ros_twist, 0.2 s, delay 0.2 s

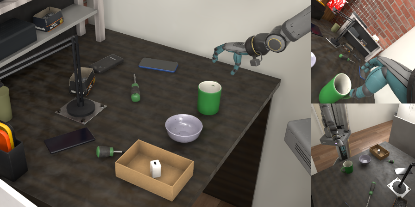R 423 299 194, 26 21 -94, 73 60 33, 60, tips 12 3 104, 18 75 106, 4 76 105. Camera -823 847 963, 80 -21 -57, -24 -97 1

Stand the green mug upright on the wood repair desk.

finished: true
